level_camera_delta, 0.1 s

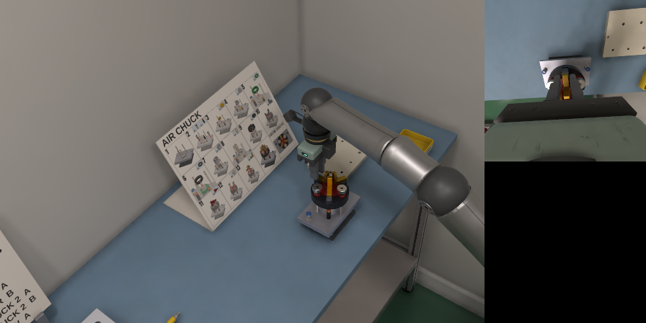R 96 1090 1061, 0 100 -1, 62 0 79, 18. Base. Camera 1256, -6 70 71, 100 9 0

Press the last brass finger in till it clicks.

R500500500500500500500 B500500500
